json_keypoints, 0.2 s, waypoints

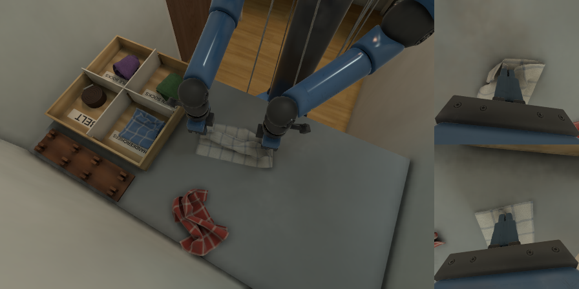R 419 -167 48, -1 0 -100, -96 -29 1, 2. L 354 50 32, 0 0 -100, 96 29 0, 2. Base. Camera 664 68 731, -30 -22 -93, -50 86 -4
{"right": {"points": [420.3, -167.0, 167.9, 429.8, -163.8, 47.8, 409.2, -170.0, 47.9]}, "left": {"points": [353.7, 50.3, 152.3, 364.4, 53.2, 32.3, 343.4, 46.8, 32.3]}, "base": [0.0, 0.0, 0.000]}

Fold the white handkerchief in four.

{"right": {"points": [404.7, -170.1, 157.9, 413.5, -167.2, 37.8, 394.4, -173.0, 37.9]}, "left": {"points": [340.7, 45.0, 148.3, 350.3, 47.6, 28.3, 331.2, 41.8, 28.3]}, "base": [0.0, -0.7, 0.000]}
